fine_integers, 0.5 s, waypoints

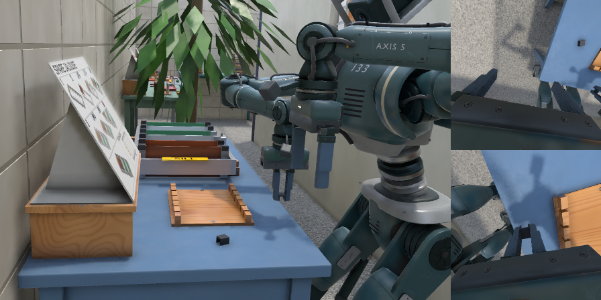R 277 31 66, 0 0 -100, 100 -6 0, 18. L 338 362 224, 0 1 -100, 0 -100 -1, 110. Base. Camera 599 1048 417, -17 -96 -22, -99 16 5
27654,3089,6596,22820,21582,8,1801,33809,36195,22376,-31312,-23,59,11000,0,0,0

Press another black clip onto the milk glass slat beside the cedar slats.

29429,-7804,12506,25818,17883,-130,1,33806,36181,22387,-31309,-24,58,11000,-2,0,0
